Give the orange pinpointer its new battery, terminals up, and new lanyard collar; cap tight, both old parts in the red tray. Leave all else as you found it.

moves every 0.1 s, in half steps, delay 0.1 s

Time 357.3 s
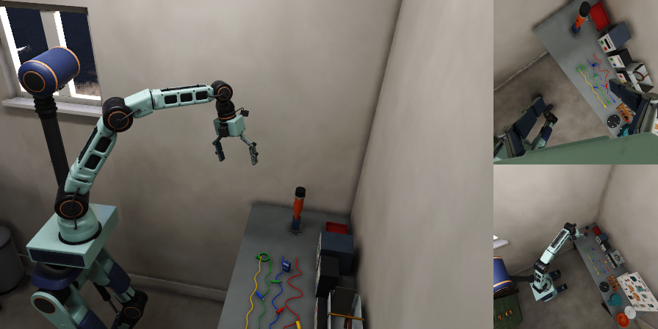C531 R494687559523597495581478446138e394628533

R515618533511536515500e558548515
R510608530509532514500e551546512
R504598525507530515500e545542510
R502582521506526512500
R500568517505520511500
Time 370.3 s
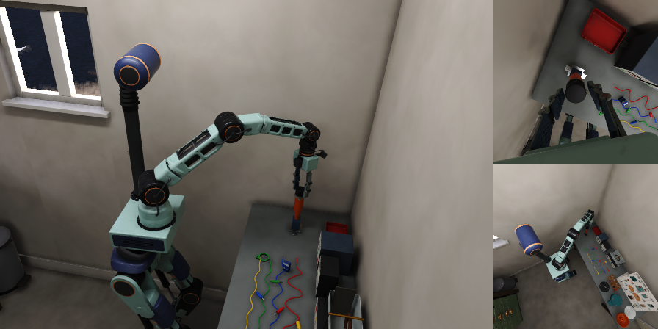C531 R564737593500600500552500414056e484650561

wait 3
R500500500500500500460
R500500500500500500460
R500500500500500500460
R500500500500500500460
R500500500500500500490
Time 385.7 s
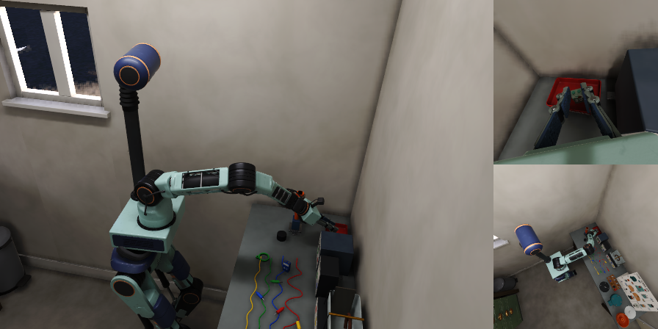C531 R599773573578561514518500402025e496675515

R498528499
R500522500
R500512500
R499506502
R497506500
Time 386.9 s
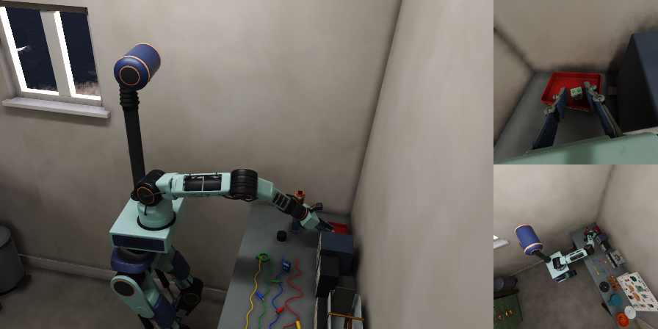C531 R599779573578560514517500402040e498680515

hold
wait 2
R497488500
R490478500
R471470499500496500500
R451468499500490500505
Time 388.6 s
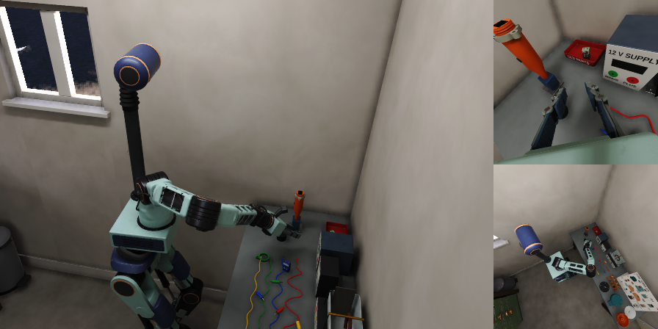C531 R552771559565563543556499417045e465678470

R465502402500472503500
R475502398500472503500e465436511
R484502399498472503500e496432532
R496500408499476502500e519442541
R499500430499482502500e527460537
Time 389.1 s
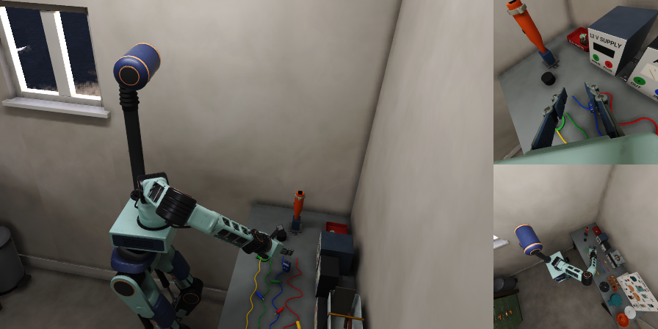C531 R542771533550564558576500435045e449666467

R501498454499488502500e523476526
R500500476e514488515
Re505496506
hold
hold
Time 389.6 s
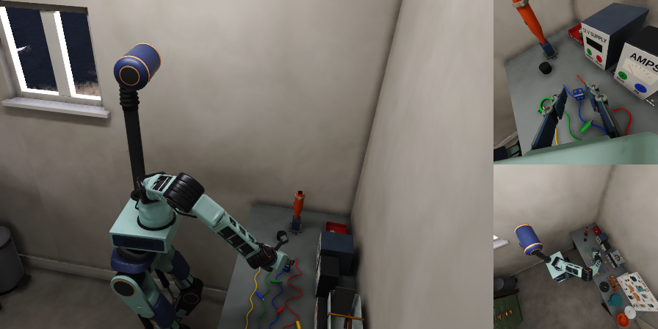C531 R542771522544565562582501442045e454660473

R503508502
R504518505
R507528510e518518499
R509532514e526518504
R509528511e522518504
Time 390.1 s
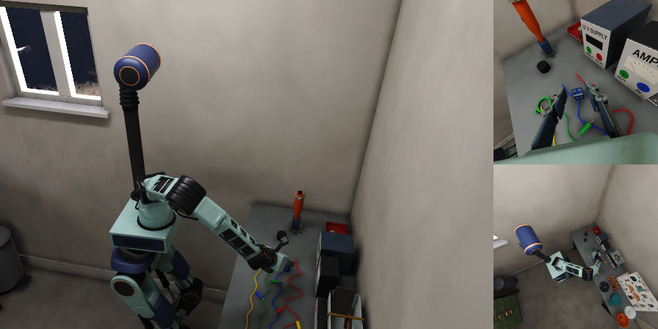C531 R543775523544565562582500442045e456662472

R505520506
R502508504
hold
hold
hold
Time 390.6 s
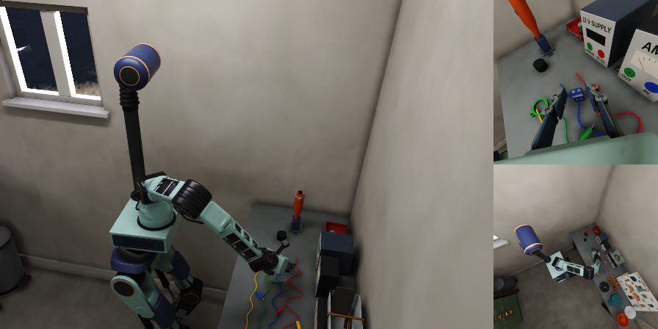C531 R545779525544565562581500442045e459665473

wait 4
R501498498500498500460
R501498498500498500460
R502500501500500500460
R499502502500500500461
hold
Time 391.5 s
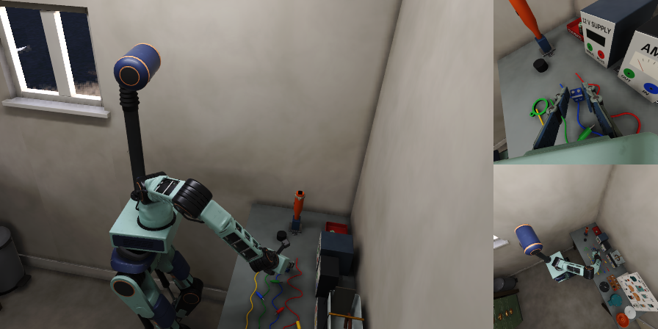C531 R545779525543565562582500443027e460665473

hold
hold
hold
R500490500
R502474501500502500500
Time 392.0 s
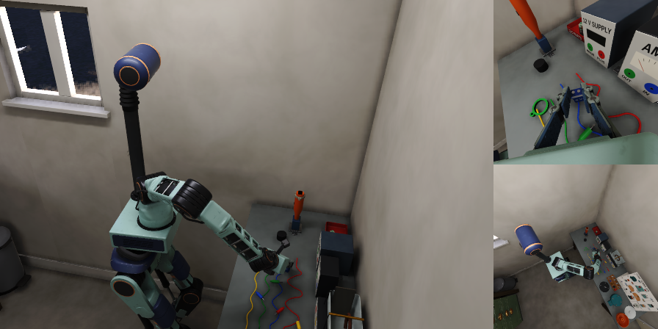C531 R545779525543565563582500443025e459665473

R503450510500508500500
R506432519500514500500
R511420533500524500500
R513416547501532498500
R514418555501534498500
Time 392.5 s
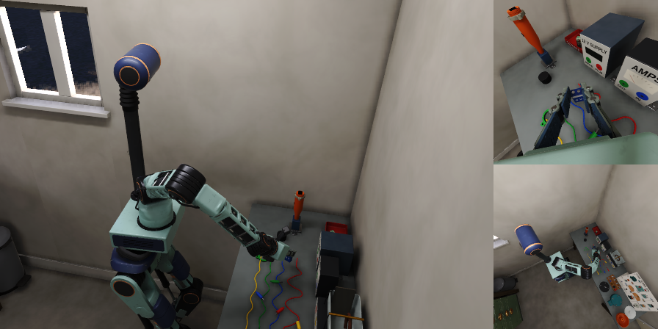C531 R546764529550565557575500434025e454653477

R515424561500536500500
R515430568502536501500e466558438
R515430571501536498500e496580438
R521434573501536498500e539558477
R524440579501538498500e572522520
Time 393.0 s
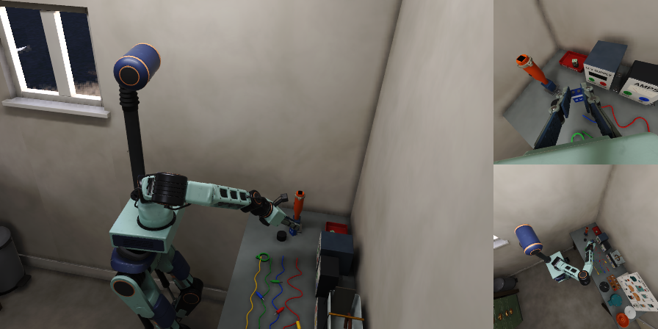C531 R550744547566566536548500412025e445658470

R523450584500538497500e590496556
R524454586500538497500e599478585
R522460588500538500500e597470605
R522464593500538500500e592472622
R522468593498538499500e583480630
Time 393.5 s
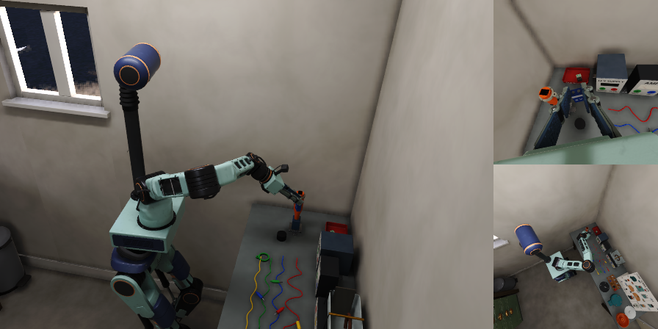C531 R556731570575566511514500401025e469656486

R520474589498536499500e572490632
R515484575500530500500e555498614
R510494557501522498500e538506587
R506504532
R503510512500504500500
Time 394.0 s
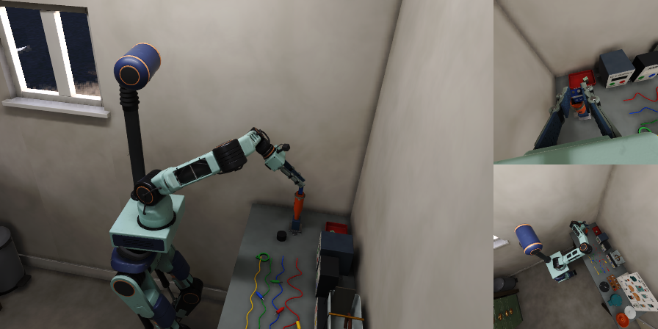C531 R561725592575565487483500401025e486654519

hold
hold
hold
hold
R499502502
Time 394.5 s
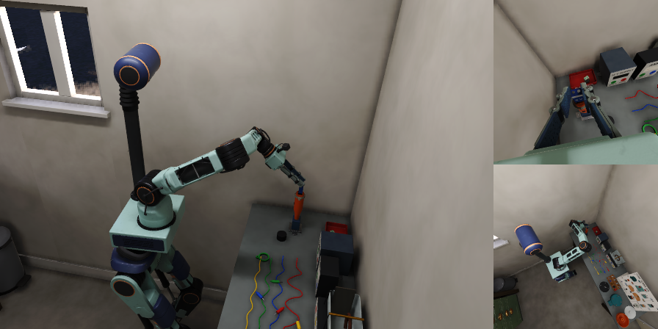C531 R561726593574565486481500402025e488655521

R499504502
R499508502
R499514502
R499520502
R500524500
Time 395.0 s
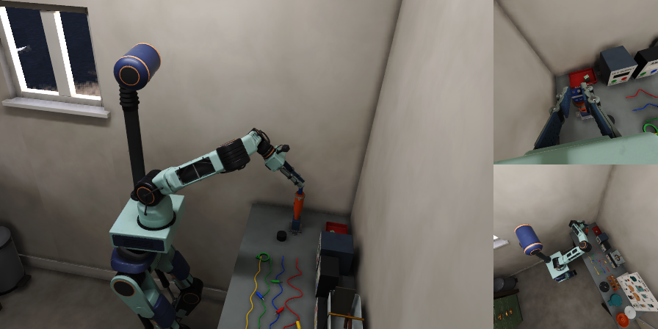C531 R561728593574565486481500402025e488656522

R500526500
R499528502e512518501
R499528502
R500520500
R500510500
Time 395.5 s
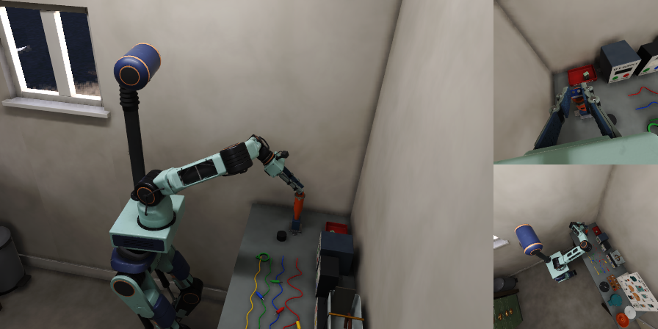C531 R561736593575565486481500402025e491659522

R500506500
hold
hold
R500506500500500500540
R500506500500500500540
R500504500500500500540
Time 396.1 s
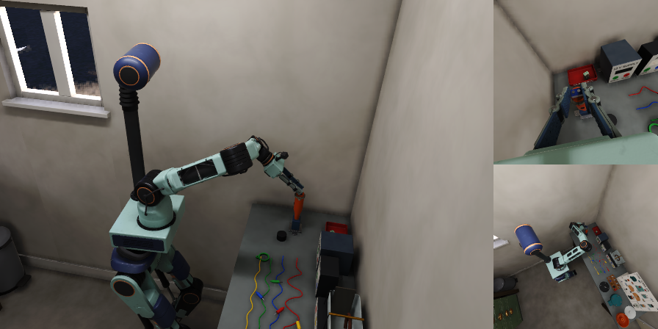C531 R561737594575565486482500402029e491660523

R500500500500500500539
hold
hold
hold
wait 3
R500504497498500499500
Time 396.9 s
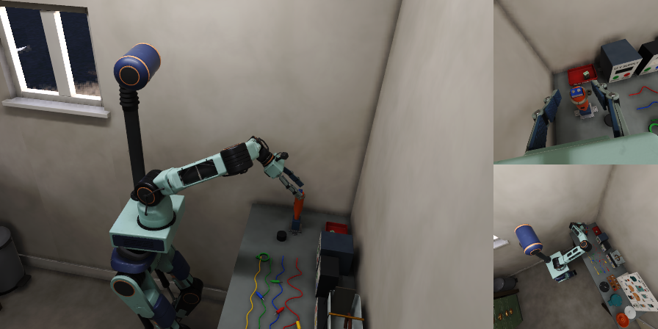C531 R561737594575565486482500402073e491660523

R501508496500500497500
R501514496499500494500
R499518494499500494500
R499516494499500494500
R501510496
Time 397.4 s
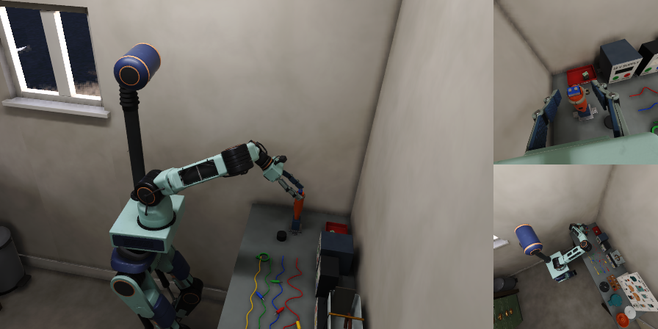C531 R561740592577562486482500402073e492661523

R501506498500500497500
R500502500
hold
hold
R500500500500500500460
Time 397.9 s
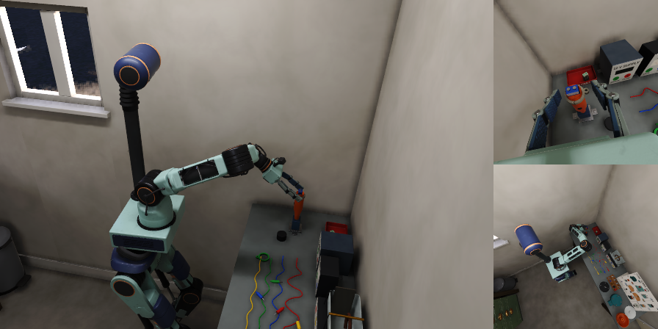C531 R561741592578560486482500402073e492662523

R500500500500500500460
R500500500500500500460
R500500500500500500460
R500500500500500500490
R500500500500500500490
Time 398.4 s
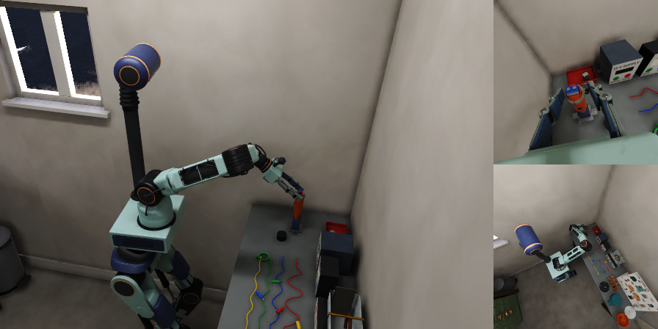C531 R561741592578560486482500402056e492662523

R500500500500500500490
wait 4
R500488500e499500494
R500472500e493492492
R502454497e484478491
R505442494e478470486
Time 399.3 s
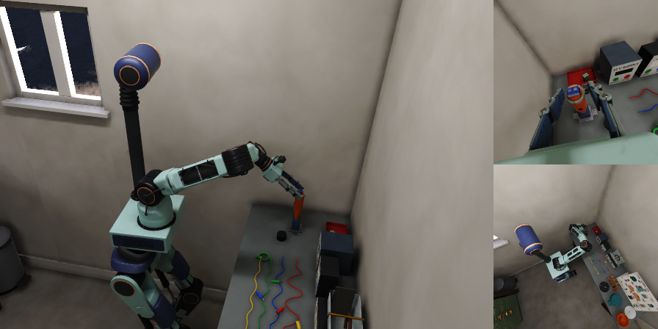C531 R561738592578560486482500402056e492661523

R517456480499496502500e478476472
R534476463500492500500e482490457
R554508446500488500500e485508442
R567532435500486500500e492526437
R575548438501484498500e499538440
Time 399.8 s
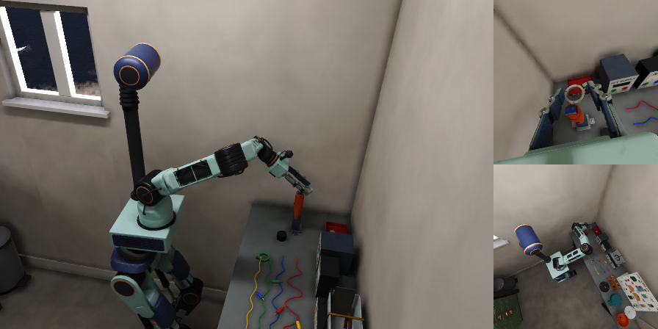C531 R568730584579561489487500401056e487657514

R578556448501484498500e507546450
R578568461500484500500e516558467
R577576472500484500500e521564478
R572582486501484498500e528570493
R567588499501484498500e530574502
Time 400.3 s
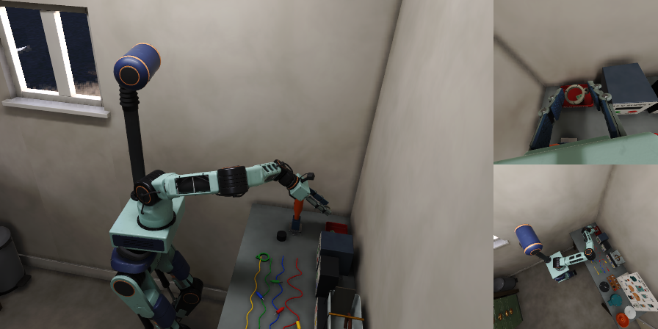C531 R589746572579561501501500400056e489670502

R563594512500484500500e534580515
R556594518500484500500e532580521
R546588521501486498500e526576522
R536580522501488498500e521566523
R521558515498492499500e513548517
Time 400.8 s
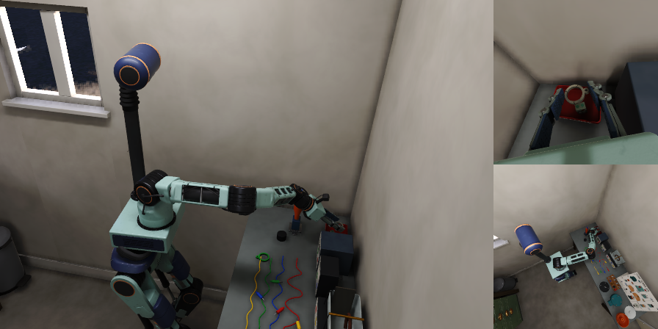C531 R606770574578561512515500401056e497691506

R509534509e507530510
R502514504e502512504
Re502502504
hold
hold
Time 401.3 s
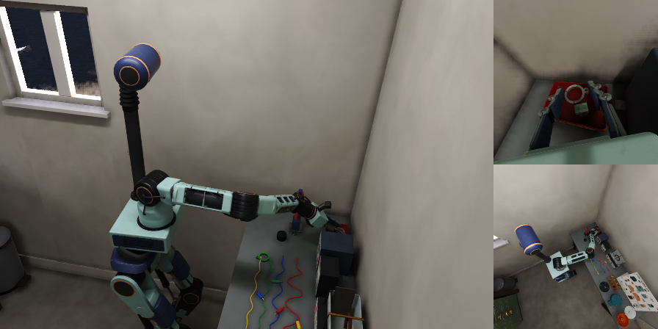C531 R609779576578561514518500402056e499698509

R502504501
R502510501
R499518502
R499526502
R500528500
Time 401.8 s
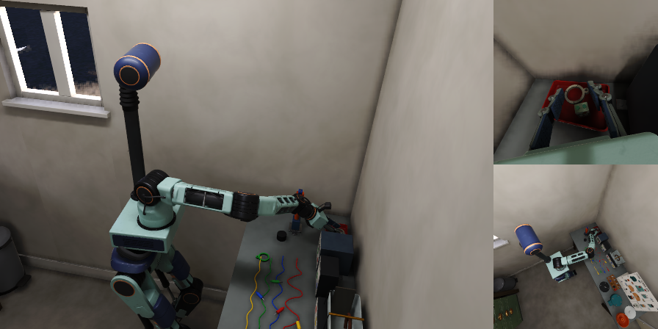C531 R609781576578561514519499402056e499699509

R500528500
R500520500
R500514500
hold
hold
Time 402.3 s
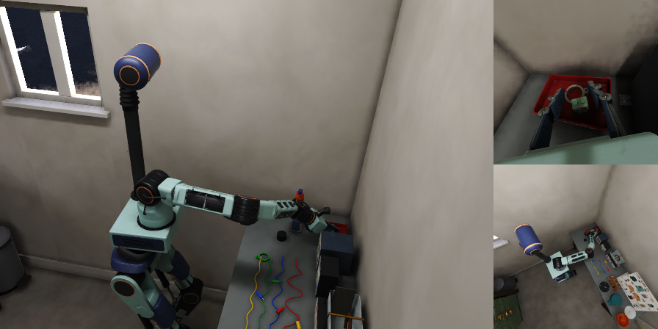C531 R609787576578560514518500402056e500703510

R500502500500500500510
hold
hold
hold
hold
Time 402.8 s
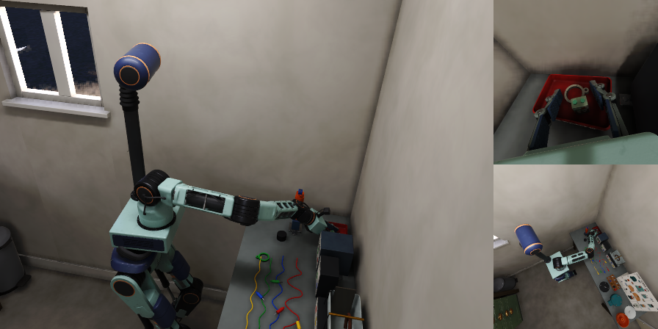C531 R609787576578560515518500402066e500704510

hold
R500490500
R498476499
R488464496500502503500e493476485
R473458493500506503497e490464480
R448464487502510504500e486460472
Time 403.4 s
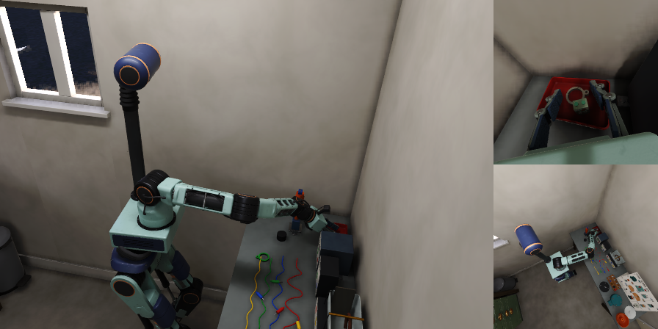C531 R608783576578561514518500402066e499700509

R424474482501516506500e482464467
R409484478500520507500e482470470
R402488478501520508500e481468471
R399492476501522508500e481472471
R400492474501522508500e484476478
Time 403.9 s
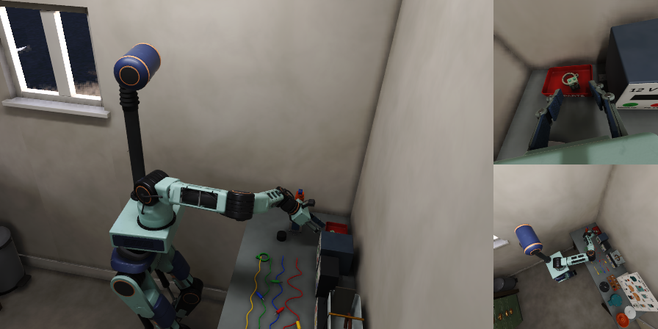C531 R587776571576565504503502400063e494691500

R400492474500522510500e486476485
R398494473500522510500e486478485
R397494475501522508500e488482486
R401496473501522508500e490486490
R400498471500522510500e490486490
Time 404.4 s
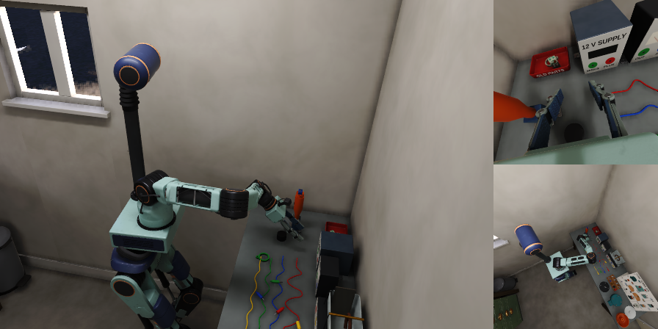C531 R559773563571570490483503401063e490685494

R399502469500522510500e491492491
R402504465500522510500e491494489
R405508463501522508500e493502490
R412518461501522508500e494510488
R425524460501520508500e495516489
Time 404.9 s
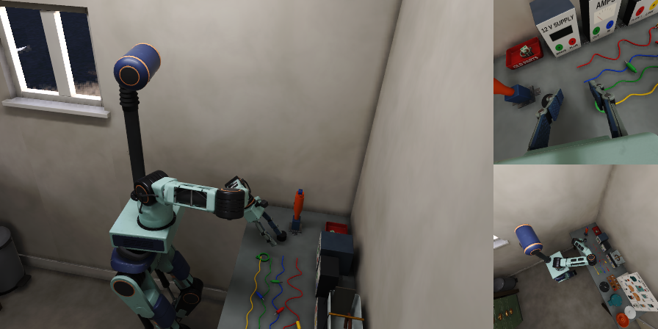C531 R532774554562576478464502407063e487683490

R448524467500516507500e497516490
R471520479499510504500e501514496
R488512489
R497504498
hold
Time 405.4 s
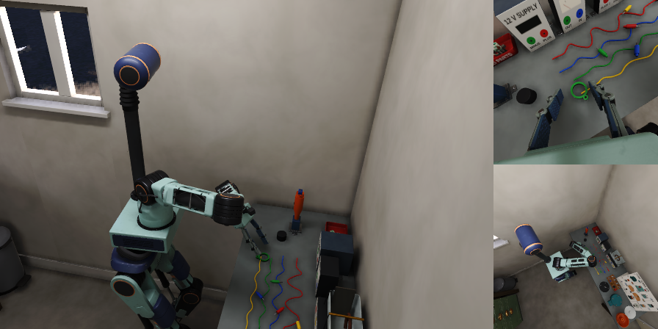C531 R520779547555578471453500412063e486686488

hold
R502508497
R505518494
R507530490
R510536490e502524497
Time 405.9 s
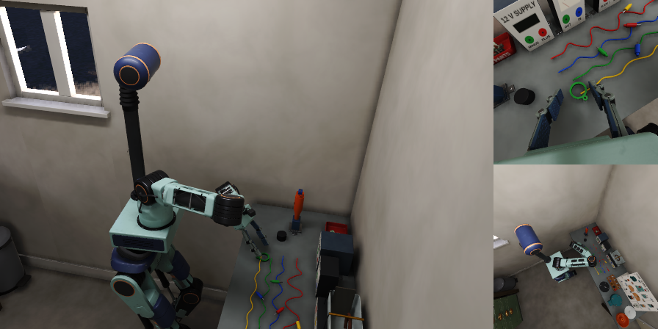C531 R520781546555578471453500412063e486687488

R510532493e502524497
R508522496e501518496
R504510498e500506497
hold
hold
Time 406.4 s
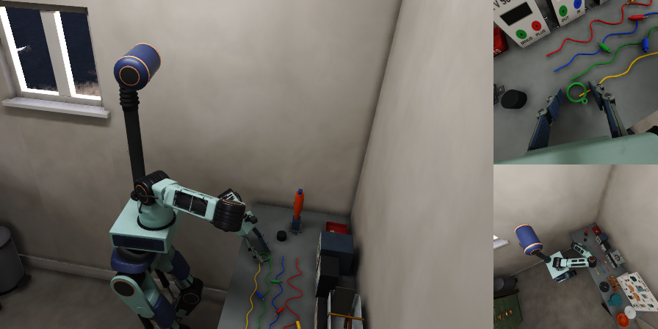C531 R522788544555578471453500412063e487691487

hold
R500500500500500500460
R500500500500500500460
R500500500500500500460
R500500500500500500460
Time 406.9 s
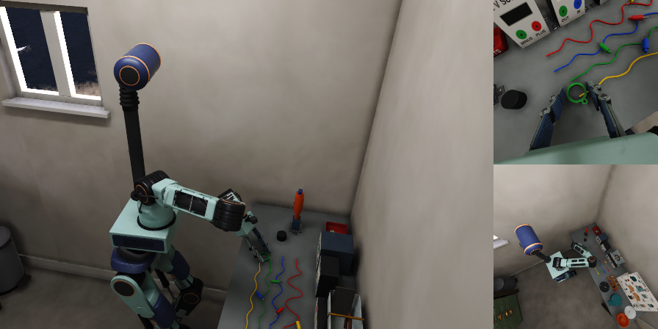C531 R522788544555578471453500412047e486691487

R500500500500500500490
R500500500500500500490
R500500500500500500490
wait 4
R500488500
R499474502
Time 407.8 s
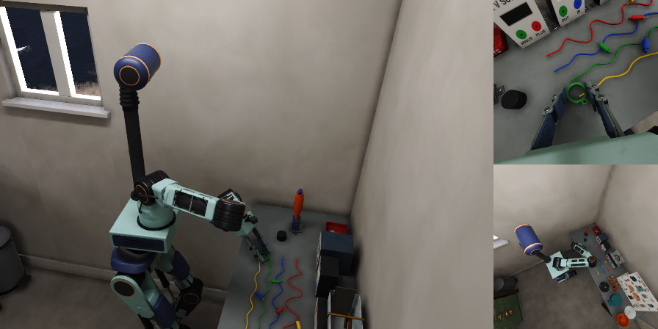C531 R522788544555578471453500412045e486691487

R504452505500494500500e484464491
R509434509499488502500e475448484
R514416515500480500500e461430479
R519406521500472500500e447420474
R523404526500466500500e440426474
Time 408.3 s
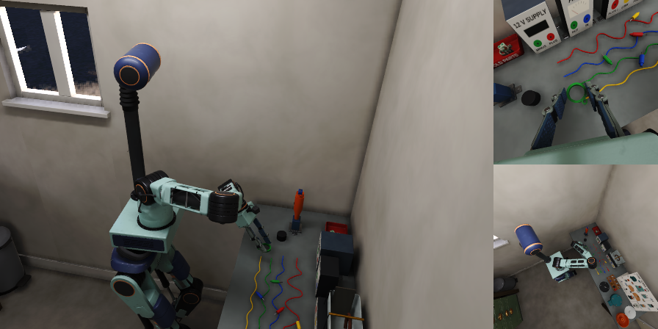C531 R524773546557578476461500408045e481679484

R526404532500464500500e439436475
R531408535500466500500e444448482
R537412542501466498500e453460486
R542418548501466498500e470474490
R547426551500466500500e487486498
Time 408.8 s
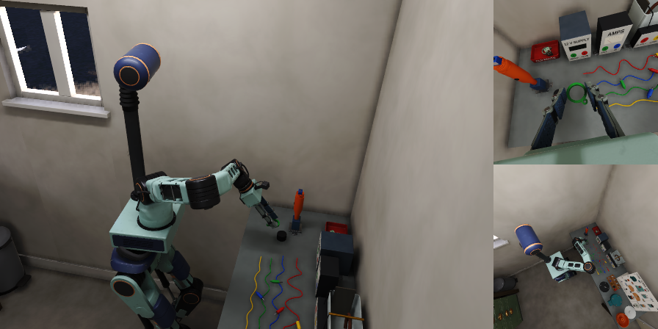C531 R532747556562579495493500400045e466662479

R552436558500464500500e502496507
R556446566501464498500e519504514
R561460572501464498500e536514522
R565472577501464498500e547522527
R565486577501466498500e554530532
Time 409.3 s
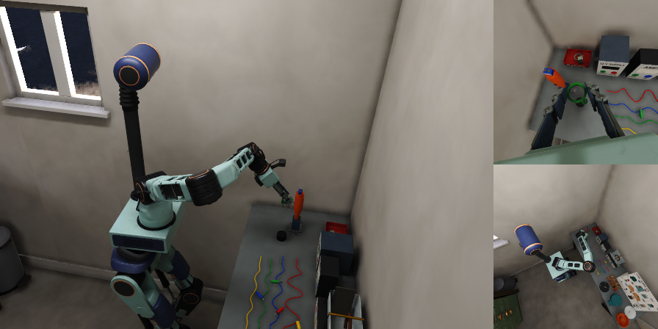C531 R546730573559579516526500403045e469662482

R562496575501468498500e556536536
R551508562501474498500e546536531
R537516544500480500500
R520518524500488500500
R509514509
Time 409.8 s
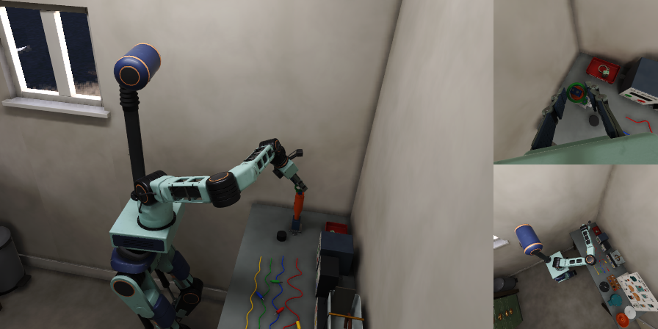C531 R561729591553579531551500414045e482670491

R502508501
hold
hold
hold
R497502500
R496502499
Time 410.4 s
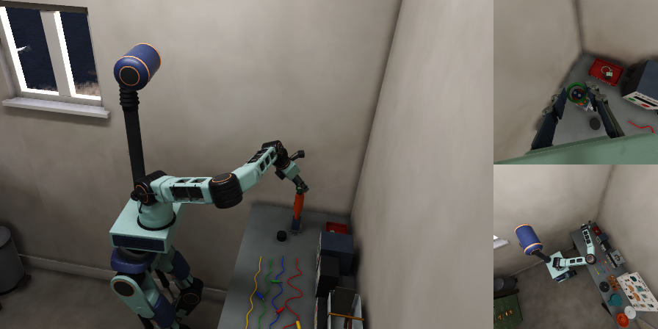C531 R562731592552579533552500415045e483671492

hold
hold
R500508500
R499514502
R499518502
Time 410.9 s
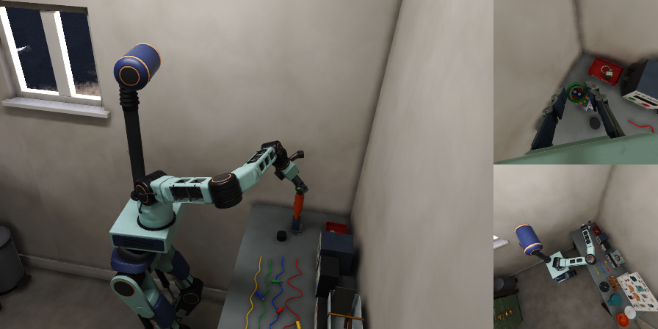C531 R562732592552579532552500415045e483671492

R500516500
R501514498
R500512500
R500512500e504512495
R499514502500498500500
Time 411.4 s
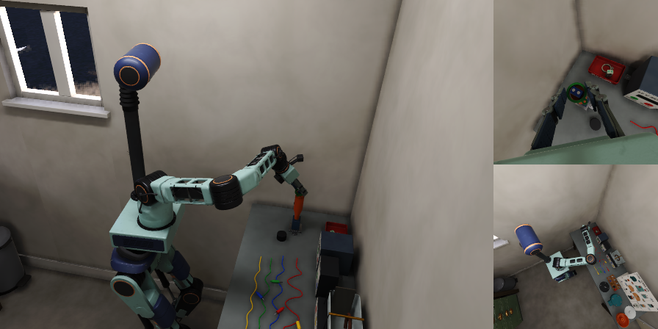C531 R562736592553579532552500415045e484672492

R499510502
hold
hold
R499506502
R499512502
